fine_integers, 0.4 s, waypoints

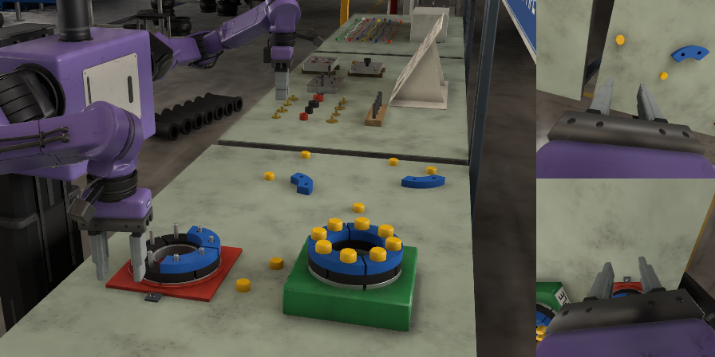R 392 -416 114, 0 0 -100, -96 -26 0, 44. L 353 420 182, 0 0 -100, 26 -97 0, 44. Base. Camera 897 -1158 595, -32 87 -36, 94 35 0
39226,-41583,11355,24952,-19064,24,4432,35308,41995,18155,-31130,-4058,50,4351,0,0,0

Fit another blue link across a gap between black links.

39109,-41631,11382,24959,-19070,34,4432,35136,41955,18205,-31122,-4056,10,4351,4696,-403,-1792
